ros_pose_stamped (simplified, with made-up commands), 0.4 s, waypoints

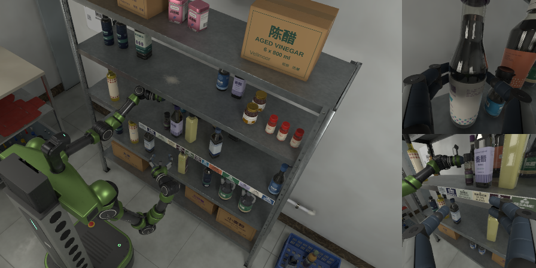R 504 -244 977, 85 51 -9, 51 -86 0, 72, tips 0 -46 145, 12 44 146, -12 44 146. L 933 -36 1069, 85 -53 0, -53 -85 0, 55, tips 0 34 144, 12 -38 146, -12 -38 146. Base. Camera -380 -951 2442, 59 31 -74, 54 -84 8
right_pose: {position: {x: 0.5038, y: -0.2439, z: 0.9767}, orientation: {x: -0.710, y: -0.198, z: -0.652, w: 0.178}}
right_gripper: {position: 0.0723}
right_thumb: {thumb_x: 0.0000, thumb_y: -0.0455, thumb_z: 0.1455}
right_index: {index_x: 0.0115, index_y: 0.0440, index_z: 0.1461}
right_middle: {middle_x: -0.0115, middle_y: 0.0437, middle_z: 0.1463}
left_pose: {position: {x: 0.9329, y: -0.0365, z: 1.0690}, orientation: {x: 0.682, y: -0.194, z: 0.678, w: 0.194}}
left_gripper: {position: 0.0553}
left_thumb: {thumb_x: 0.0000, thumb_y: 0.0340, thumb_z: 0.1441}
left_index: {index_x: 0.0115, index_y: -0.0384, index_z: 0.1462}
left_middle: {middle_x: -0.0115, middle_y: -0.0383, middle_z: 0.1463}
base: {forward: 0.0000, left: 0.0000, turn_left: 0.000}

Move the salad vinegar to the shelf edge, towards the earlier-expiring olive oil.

right_pose: {position: {x: 0.5033, y: -0.2440, z: 0.9769}, orientation: {x: -0.710, y: -0.198, z: -0.652, w: 0.178}}
right_gripper: {position: 0.0731}
right_thumb: {thumb_x: 0.0000, thumb_y: -0.0463, thumb_z: 0.1454}
right_index: {index_x: 0.0115, index_y: 0.0443, index_z: 0.1461}
right_middle: {middle_x: -0.0115, middle_y: 0.0441, middle_z: 0.1464}
left_pose: {position: {x: 0.9322, y: -0.0365, z: 1.0769}, orientation: {x: 0.681, y: -0.194, z: 0.679, w: 0.194}}
left_gripper: {position: 0.0409}
left_thumb: {thumb_x: 0.0000, thumb_y: -0.0032, thumb_z: 0.1290}
left_index: {index_x: 0.0115, index_y: -0.0039, index_z: 0.1363}
left_middle: {middle_x: -0.0115, middle_y: -0.0033, middle_z: 0.1364}
base: {forward: 0.0001, left: -0.0001, turn_left: 0.000}
